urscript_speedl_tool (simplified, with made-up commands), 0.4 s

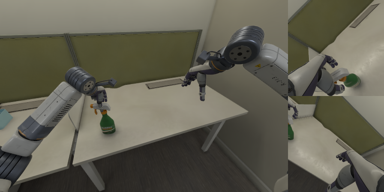R 209 250 400, 0 100 0, -31 0 95, 96, tips 15 -12 123, 21 106 124, 4 106 125, -13 107 122, -28 104 102. L -216 366 447, 0 100 0, 14 0 -99, 65, tips 15 -7 124, 23 -86 126, 7 -86 125, -10 -41 61, -22 -40 55. Base. Head -18 35. Camera 1337, 0 57 82, 100 0 0

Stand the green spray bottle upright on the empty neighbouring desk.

right: speedl(in_tool([0.000, 0.000, 0.000, 0.00, 0.00, 0.00]), a=5)
right: rq_move(0)
right: set_thumb([0.000, 0.000, 0.000])
right: set_index([0.000, 0.000, 0.000])
right: set_middle([0.000, 0.000, 0.000])
right: set_ring([0.000, 0.000, 0.000])
right: set_little([0.000, 0.000, 0.000])
left: speedl(in_tool([0.000, 0.022, -0.155, 0.00, 0.00, 0.00]), a=5)
left: rq_move(80)
left: set_thumb([0.000, 0.000, 0.000])
left: set_index([0.000, 0.000, 0.000])
left: set_middle([0.000, 0.000, 0.000])
left: set_ring([0.000, 0.000, 0.006])
left: set_little([0.000, -0.002, 0.003])
set_base([0.000, 0.000, 0.000])
set_head([0.00, 0.00])
